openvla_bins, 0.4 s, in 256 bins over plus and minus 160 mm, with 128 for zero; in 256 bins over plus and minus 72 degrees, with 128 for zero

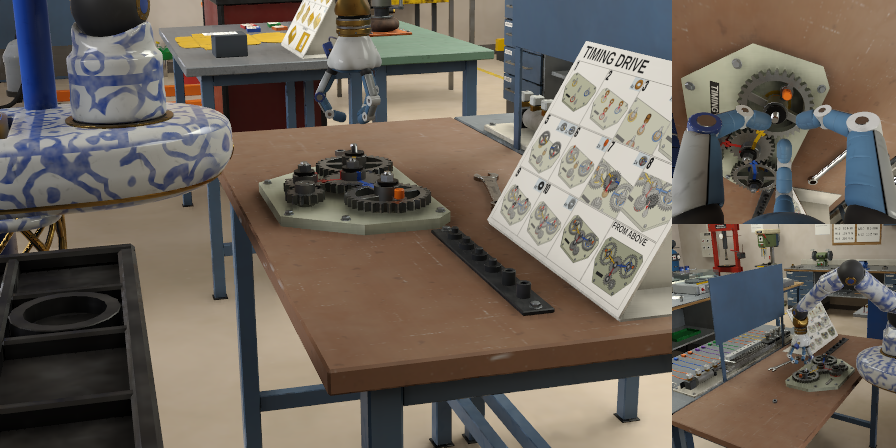R 34 -179 1837, 3 96 28, 100 -2 -2, 31, tips 0 -24 133, 21 11 133, -20 12 133. Base. Camera 452, -3 -96 -28

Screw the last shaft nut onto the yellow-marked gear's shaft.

126 128 148 127 107 122 55 128 128 128 128 128 128 128 128 128 128 128 128
